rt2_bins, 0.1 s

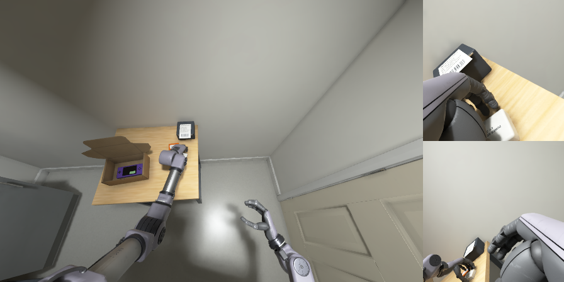R 300 -123 191, 17 97 -17, 98 -17 0, 50, tips 15 14 124, 23 79 126, 5 80 125, -14 80 122, -35 80 109. L 559 273 23, 0 0 -100, -100 0 0, 63, tips 15 -8 124, 24 -87 125, 5 -86 125, -14 -84 122, -36 -84 109. Base. Head 12 60. Camera 225 14 875, 49 10 -87, 21 -98 0

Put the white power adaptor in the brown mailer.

0 128 128 128 128 128 128 122 128 128 128 128 128 128 128 128 128 128 128 128 128 128 128 128 128 127 128 128 128 122 128 125 128 128 131 128 128 131 128 128 131 128 129 131 128 128 128 128 128 128
